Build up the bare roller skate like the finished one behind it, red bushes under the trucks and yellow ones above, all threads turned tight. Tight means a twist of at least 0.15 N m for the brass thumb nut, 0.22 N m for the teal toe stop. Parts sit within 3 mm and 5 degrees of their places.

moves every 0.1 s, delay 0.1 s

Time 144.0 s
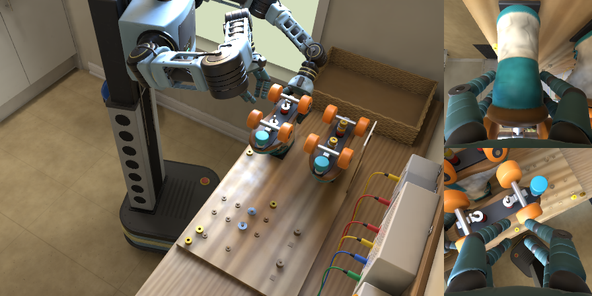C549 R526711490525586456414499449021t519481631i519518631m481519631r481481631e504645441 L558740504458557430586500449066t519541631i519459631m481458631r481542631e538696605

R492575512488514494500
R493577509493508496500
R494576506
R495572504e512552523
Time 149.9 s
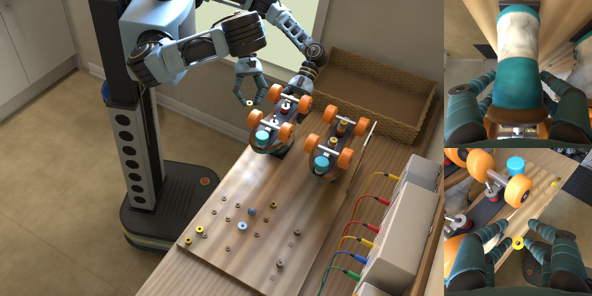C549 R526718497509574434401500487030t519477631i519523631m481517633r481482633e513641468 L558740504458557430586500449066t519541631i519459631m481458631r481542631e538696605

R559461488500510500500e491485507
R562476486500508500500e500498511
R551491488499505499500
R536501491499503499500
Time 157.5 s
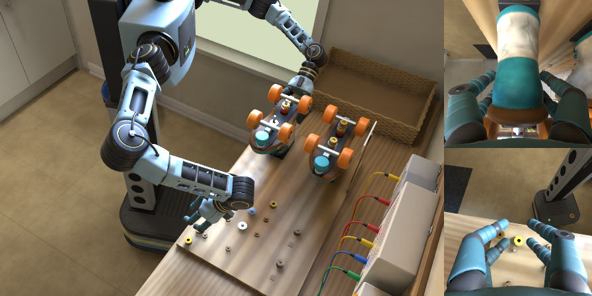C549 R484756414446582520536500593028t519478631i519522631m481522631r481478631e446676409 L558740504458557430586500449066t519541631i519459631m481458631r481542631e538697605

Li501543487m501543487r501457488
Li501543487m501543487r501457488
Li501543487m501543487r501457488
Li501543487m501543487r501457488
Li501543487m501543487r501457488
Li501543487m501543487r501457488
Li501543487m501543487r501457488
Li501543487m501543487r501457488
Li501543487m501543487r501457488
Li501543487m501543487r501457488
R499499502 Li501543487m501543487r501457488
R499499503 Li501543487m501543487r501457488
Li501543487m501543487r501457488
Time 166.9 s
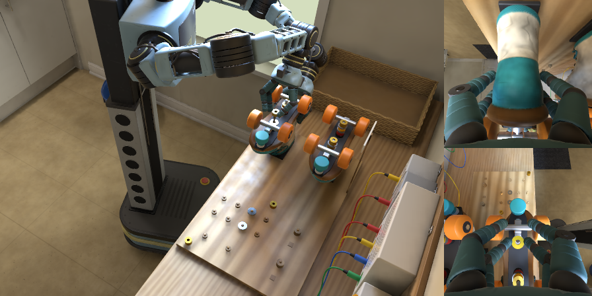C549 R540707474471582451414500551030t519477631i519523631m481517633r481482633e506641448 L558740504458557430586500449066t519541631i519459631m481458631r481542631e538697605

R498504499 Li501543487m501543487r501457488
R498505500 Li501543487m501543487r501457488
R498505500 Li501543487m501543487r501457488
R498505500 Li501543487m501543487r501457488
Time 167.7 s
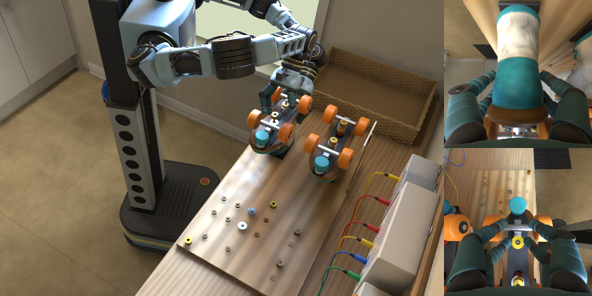C549 R540710474471582451414500551030t519477631i519523631m481517633r481482633e506642447 L558740504458557430586500449066t519541631i519459631m481458631r481542631e538697605

Li501543487m501543487r501457488
Li501543487m501543487r501457488
R499501500 Li501543487m501543487r501457488
R499507500 Li501543487m501543487r501457488
R498514500 Li501543487m501543487r501457488
R498516500 Li501543487m501543487r501457488
R498513500 Li501543487m501543487r501457488
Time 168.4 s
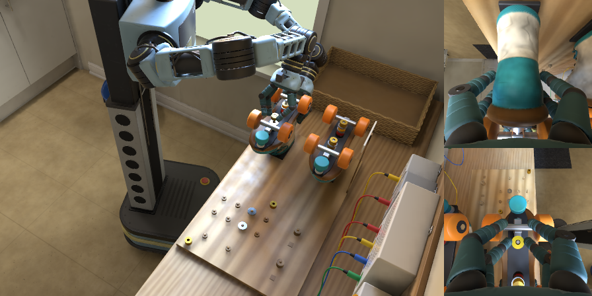C549 R540712474471582451414499551030t519477631i519523631m481517633r481482633e507643447 L558740504458557430586500449066t519541631i519459631m481458631r481542631e538697605

R499508500 Li501543487m501543487r501457488
Li501543487m501543487r501457488
Li501543487m501543487r501457488
Li501543487m501543487r501457488
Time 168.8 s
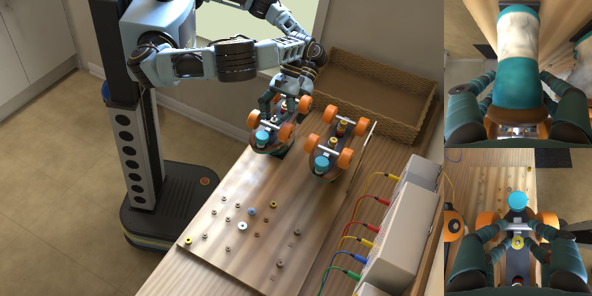C549 R540716474471582451414499551030t519477631i519523631m481517633r481482633e507645447 L558740504458557430586500449066t519541631i519459631m481458631r481542631e538697605

Li501543487m501543487r501457488
Li501543487m501543487r501457488
Rm500497499r500503499 Li501543487m501543487r501457488
Rm500499500r500499500 Li501543487m501543487r501457488
Rt500498500i500502500m500502500r500498500 Li501543487m501543487r501457488
Rt500501500i500499500 Li501543487m501543487r501457488
Rt500502500 Li501543487m501543487r501457488
Rm500502500r500499500 Li501543487m501543487r501457488
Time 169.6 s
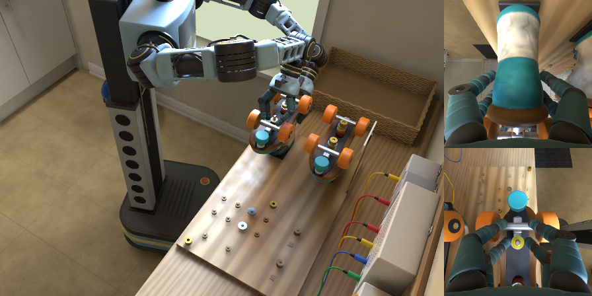C549 R540716474471582451414500551030t519477631i519523631m481519633r481480633e507645447 L558740504458557430586500449066t519541631i519459631m481458631r481542631e538697605

Rm500506499r500495499 Li501543487m501543487r501457488
Rm500504498r500496498 Li501543487m501543487r501457488
R499497501m500502498r500498498 Li501543487m501543487r501457488
R499492501r500500499 Li501543487m501543487r501457488
R498481498500501500500m500499499 Li501543487m501543487r501457488
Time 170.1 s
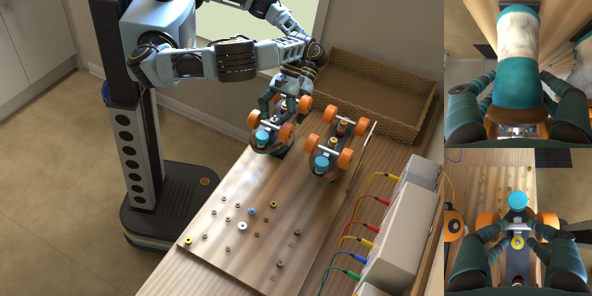C549 R540716474471582451414500551028t519478631i519522631m481523632r481477632e507645447 L558740504458557430586500449066t519541631i519459631m481458631r481542631e538697605

R497465494500504500500r500501500 Li501543487m501543487r501457488
R492459480500509500500 Li501543487m501543487r501457488
R485462460500515500500 Li501543487m501543487r501457488
R478480442500521499500 Li501543487m501543487r501457488
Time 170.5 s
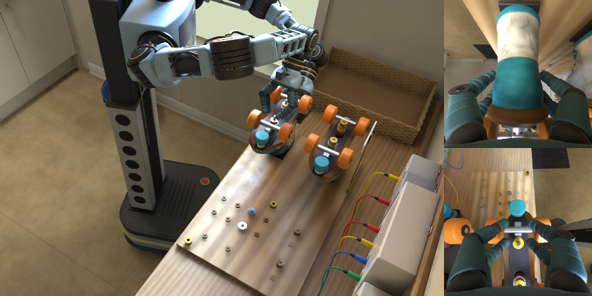C549 R540708473470582452415500553028t519478631i519522631m481522631r481477631e504641445 L558740504458557430586500449066t519541631i519459631m481458631r481542631e538697605

R475501432500525499500e464505455 Li501543487m501543487r501457488
R475522433500528500500 Li501543487m501543487r501457488
R477538438500530500500 Li501543487m501543487r501457488
R480550447500531499500 Li501543487m501543487r501457488
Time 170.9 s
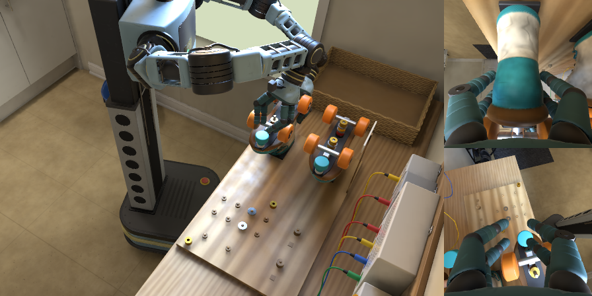C549 R532704452459583463433500574028t519478631i519522631m481522631r481478631e492642431 L558740504458557430586500449066t519541631i519459631m481458631r481542631e538697605

R483560455500531499500 Li501543487m501543487r501457488
R486566463500531499500e490538479 Li501543487m501543487r501457488
R488571471500530499500e495543483 Li501543487m501543487r501457488
R491572478499528498500e498546487 Li501543487m501543487r501457488
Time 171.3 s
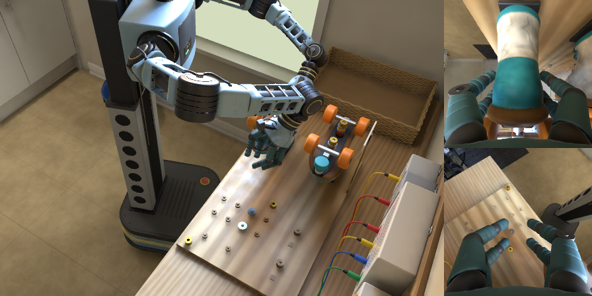C549 R526722436448584481464499593028t519478631i519522631m481522631r481478631e486652421 L558740504458557430586500449066t519541631i519459631m481458631r481542631e538697605

R493572485499524498500e501545492 Li501543487m501543487r502457488
R495565491499519498500e504539497 Li501543487m501543487r502457488
R497554496500514498500e507530501 Li501543487m501543487r502457488
R498537499499509498500e505522501 Li501543487m501543487r502457488
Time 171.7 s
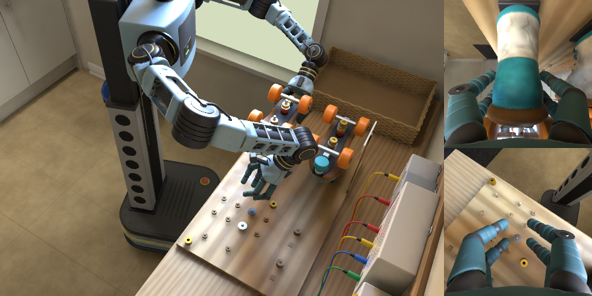C549 R524747429446584497494500600028t519478631i519522631m481522631r481478631e486667418 L558740504458557430586500449066t519541631i519459631m481458631r481542631e538697605

R499520500 Li501543487m501543487r502457488
R499507501 Li501543487m501543487r502457488
Li501543487m501543487r502457488
Li501543487m501543487r502457488
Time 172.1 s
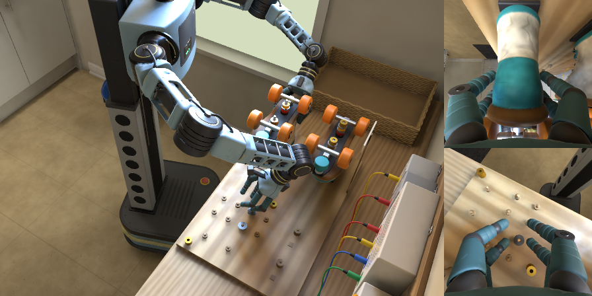C549 R523756429446584501502500600028t519478631i519522631m481522631r481478631e486672418 L558740504458557430586500449066t519541631i519459631m481458631r481542631e538697605

Li501543487m501543487r502457488
Li501543487m501543487r502457488
Li501543487m501543487r502457488
Li501543487m501543487r502457488
Li501543487m501543487r502457488
Li501543487m501543487r502457488
Li501543487m501543487r502457488
Li501543487m501543487r502457488
Li501543487m501543487r502457488
Li501543487m501543487r502457488
R500499502 Li501543487m501543487r502457488
Li501543487m501543487r502457488
Li501543487m501543487r502457488
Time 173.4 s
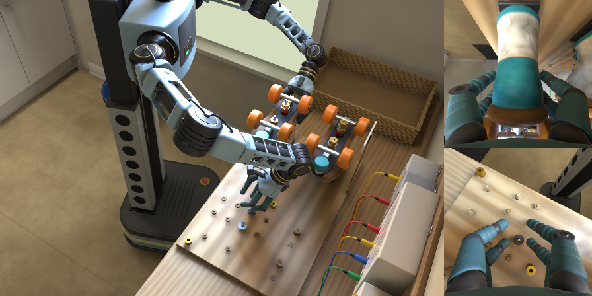C549 R524756429447585500501500600028t519478631i519522631m481522631r481478631e486672418 L558740504458557430586500449066t519541631i519459631m481458631r481542631e538697605

Li501543487m501543487r502457488
Li501543487m501543487r502457488
Li501543487m501543487r502457488
R499500501t500497500i500503500m500503500r500497500 Li501543487m501543487r502457488
R498509501501500500500 Li501543487m501543487r502457488
R498520501 Li501543487m501543487r502457488
R499527501 Li501543487m501543487r502457488
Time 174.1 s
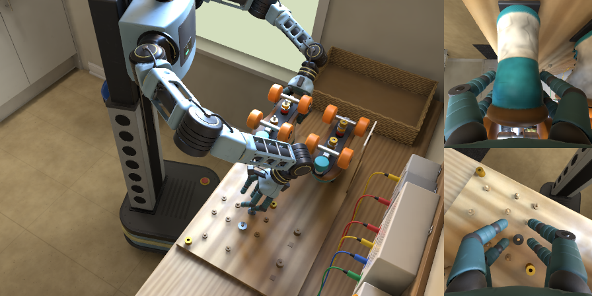C549 R524757429447585501501500600032t519476631i519524631m481524631r481476631e487673418 L558740504458557430586500449066t519541631i519459631m481458631r481542631e538697605

R499528501 Li501543487m501543487r502457488
R499522501 Li501543487m501543487r502457488
R499516501 Li501543487m501543487r502457488
Li501543487m501543487r502457488
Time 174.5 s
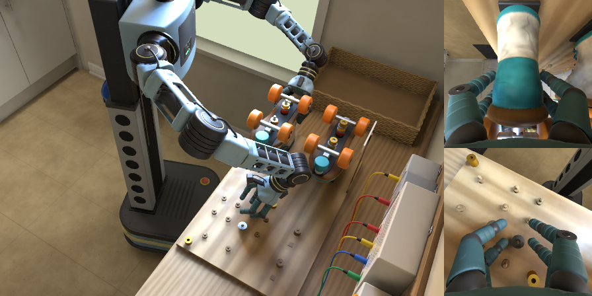C549 R524766429446584501501499600034t519475631i519525631m481525631r481475631e490677420 L558740504458557430586500449066t519541631i519459631m481458631r481542631e538697605

R499503501 Li501543487m501543487r502457488
Li501543487m501543487r502457488
Li501543487m501543487r502457488
Li501543487m501543487r502457488
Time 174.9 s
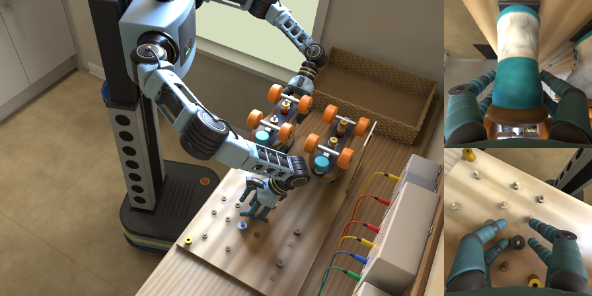C549 R523769429447585501501499600034t519475631i519525631m481525631r481475631e490678420 L558740504458557430586500449066t519541631i519459631m481458631r481542631e538697605

Li501543487m501543487r502457488
Rm500497501r500503501 Li501543487m501543487r502457488
Li501543487m501543487r502457488
Rm500497501r500503501 Li501543487m501543487r502457488
Rm500497501r500503501 Li501543487m501543487r502457488
Rm500497501r500504500 Li501543487m501543487r502457488
Rm500496501r500505500 Li501543487m501543487r502457488
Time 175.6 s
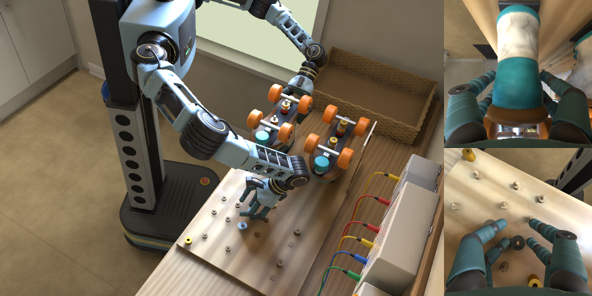C549 R524769429447585501501499600034t519475631i519525631m481522632r481478632e490678420 L558740504458557430586500449066t519541631i519459631m481458631r481542631e538697605

Rm500495500r500505500 Li501543487m501543487r502457488
Rm500495500r500505500 Li501543487m501543487r502457488
Rm500494499r500505499 Li501543487m501543487r502457488
Rr500506499 Li501543487m501543487r502457488
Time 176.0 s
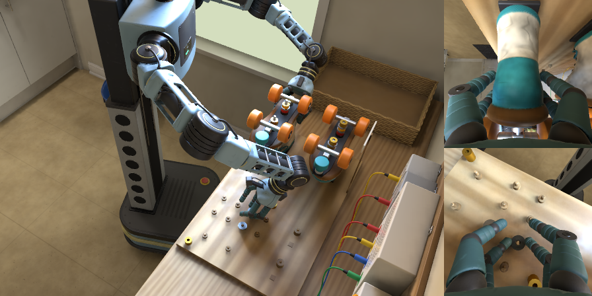C549 R524769429447585501501499600034t519475631i519525631m481519633r481481633e490678420 L558740504458557430586500449066t519541631i519459631m481458631r481542631e538697605

Li501543487m501543487r502457488
Li501543487m501543487r502457488
Li501543487m501543487r502457488
Li501543487m501543487r502457488
Li501543487m501543487r502457488
R499495501 Li501543487m501543487r502457488
R499488501 Li501543487m501543487r502457488
R500469501 Li501543487m501543487r502457488
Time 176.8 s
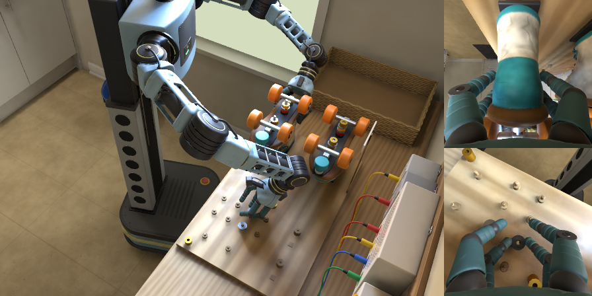C549 R523768429447585501501500600034t519475631i519525631m481519633r481481633e490678420 L558740504458557430586500449066t519541631i519459631m481458631r481542631e538697605

R500450502 Li501543487m501543487r502457488
R501432505 Li501543487m501543487r502457488
R502422508 Li501543487m501543487r502457488
R505417514500498501500e492469498 Li501543487m501543487r502457488
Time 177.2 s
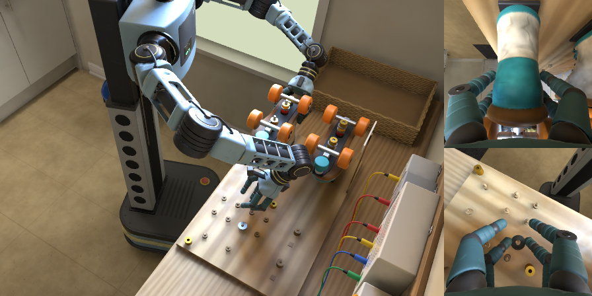C549 R524755430447585501501500600034t519475631i519525631m481519633r481481633e486672417 L558740504458557430586500449066t519541631i519459631m481458631r481542631e538697605

R508418520500494501500 Li501543487m501543487r502457488
R511422527500485501500 Li501543487m501543487r502457488
R513428533500475501500 Li501543487m501543487r502457488
R515437540500465501500e525468523 Li501543487m501543487r502457488
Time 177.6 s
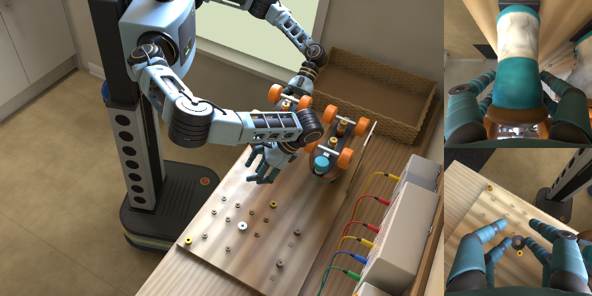C549 R526731434448585499498500600034t519475631i519525631m481519633r481481633e483662417 L558740504458557430586500449066t519541631i519459631m481458631r481542631e538697605

R518445545500459501500e529462531 Li501543487m501543487r502457488
R520454551500456501500e532458540 Li501543487m501543487r502457488
R521462554500454501500e531458546 Li501543487m501543487r502457488
R522471557499453501500e528463549 Li501543487m501543487r502457488
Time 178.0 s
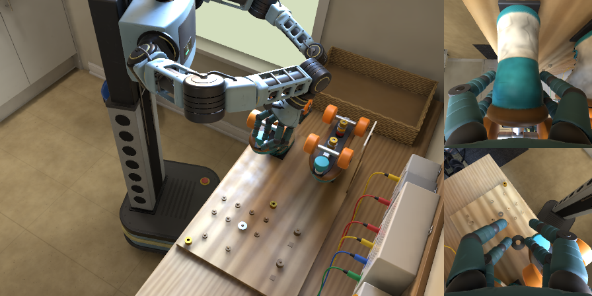C549 R533708448454585476453500588034t519475631i519525631m481519633r481481633e492650426 L558740504458557430586500449066t519541631i519459631m481458631r481542631e538697605

R523479560500453500500e525468551 Li501543487m501543487r502457488
R524489562500454500500e524475553 Li501543487m501543487r502457488
R525496563501456500500e523484550 Li501543487m501543487r502457488
R525506563501459500500 Li501543487m501543487r502457488
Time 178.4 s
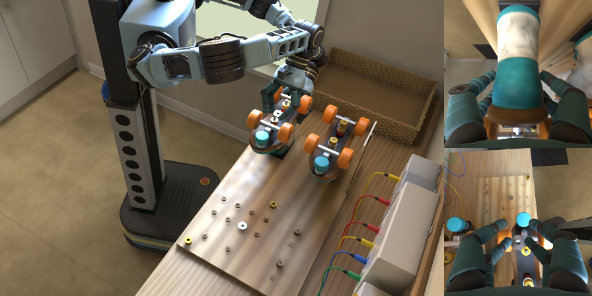C549 R541700467473584454414500551034t519475631i519525631m481519633r481481633e500638442 L558740504458557430586500449066t519541631i519459631m481458631r481542631e538697605

R524514560501464500500 Li501543487m501543487r502457488
R519520548501473499500 Li501543487m501543487r502457488
R513522533501482499500 Li501543487m501543487r502457488
R507518517501490499500 Li501543487m501543487r502457488
